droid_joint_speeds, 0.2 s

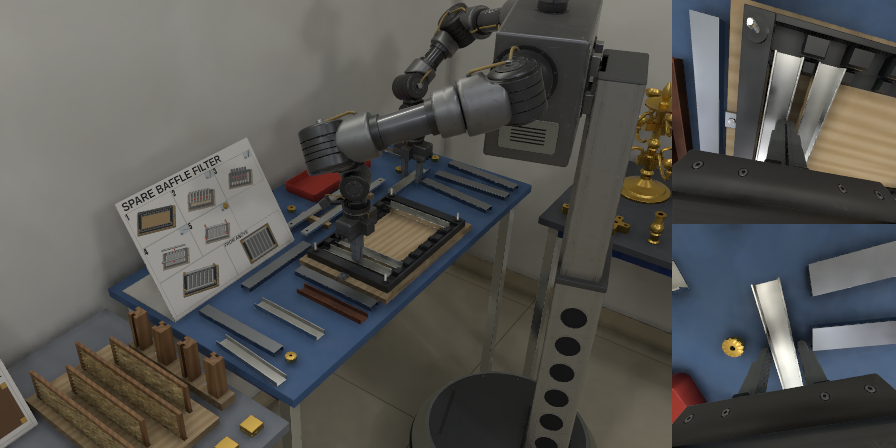R joints 67 43 -112 99 -54 -22 69, 414 -316 866, 0 0 -100, -96 28 0, 38. L joints 72 20 -115 97 -62 -19 -31, 420 157 889, -3 1 -100, -29 -96 0, 1. Torso joints 927. Base. Camera -80 1573 1949, 31 -78 -54, -93 -36 -1

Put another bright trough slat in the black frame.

[0.00, 0.00, 0.00, -0.01, 0.00, 0.01, -0.01, 0.66, -0.03, 0.02, -0.01, 0.03, 0.05, -0.09, -0.01, 1.00, 0.000, 0.000, 0.000, 0.00]
